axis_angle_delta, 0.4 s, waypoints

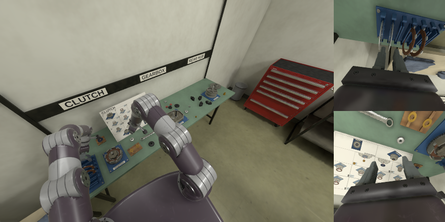R 584 -47 170, 44 11 -89, -60 78 -20, 69. L 555 331 137, -11 49 -87, -98 -19 2, 23. Base. Camera 17 -36 893, 61 -32 -72, -47 -88 0

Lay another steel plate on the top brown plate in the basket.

right position: 0.0 0.0 0.0
left position: -0.1 0.4 -4.2; rotation: 0.33 -0.16 -0.93 0.6
base: 0.0 0.0 0.0
